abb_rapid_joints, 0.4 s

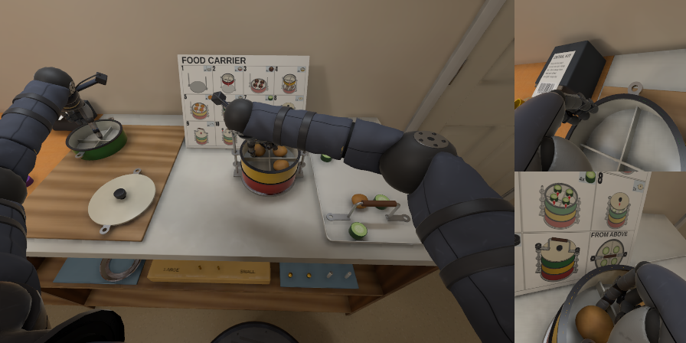R joints 87 -6 -93 70 50 -90 115, 605 113 941, 11 16 -98, 83 -55 0, 20, tips 15 22 124, 15 71 125, 6 44 66, -10 41 59, -22 41 53. L joints 61 59 -39 50 38 -70 41, 596 689 940, 0 0 -100, -55 -83 0, 96, tips 15 15 121, 21 -109 122, 4 -109 124, -12 -110 120, -28 -107 100. Torso joints 669. Base. Head 12 48. Camera 128 17 1379, 66 14 -74, 21 -98 0
T_ROB_R: MoveAbsJ [86.9,-6.2,-93.3,69.9,49.8,-90.2,115.1], vmax, fine, tool0;
T_ROB_R: g_MoveTo 20.2;
T_ROB_R: Set_thumb [15.0,22.4,124.2];
T_ROB_R: Set_index [14.8,71.5,125.2];
T_ROB_R: Set_middle [6.3,43.9,66.2];
T_ROB_R: Set_ring [-9.6,41.2,58.5];
T_ROB_R: Set_little [-21.5,40.8,53.3];
T_ROB_L: MoveAbsJ [61.1,58.6,-38.8,50.0,38.3,-70.5,40.8], vmax, fine, tool0;
T_ROB_L: g_MoveTo 96.0;
T_ROB_L: Set_thumb [15.1,15.0,121.2];
T_ROB_L: Set_index [20.8,-108.7,122.3];
T_ROB_L: Set_middle [4.1,-109.5,123.8];
T_ROB_L: Set_ring [-12.4,-110.2,120.2];
T_ROB_L: Set_little [-28.0,-106.9,99.8];
Set_torso [668.7];
Set_base [0.0,0.0,0.0];
Set_head [12.0,47.9];

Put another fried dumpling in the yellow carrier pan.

T_ROB_R: g_MoveTo 25.6;
T_ROB_R: Set_thumb [14.8,18.3,124.5];
T_ROB_R: Set_index [15.3,76.0,125.5];
T_ROB_R: Set_middle [6.3,43.6,67.3];
T_ROB_R: Set_ring [-9.7,40.1,59.6];
T_ROB_R: Set_little [-21.5,39.7,54.3];
T_ROB_L: Set_thumb [15.2,15.1,121.2];
T_ROB_L: Set_index [20.7,-108.9,122.2];
T_ROB_L: Set_middle [4.1,-109.2,124.1];
T_ROB_L: Set_little [-28.1,-106.9,99.8];
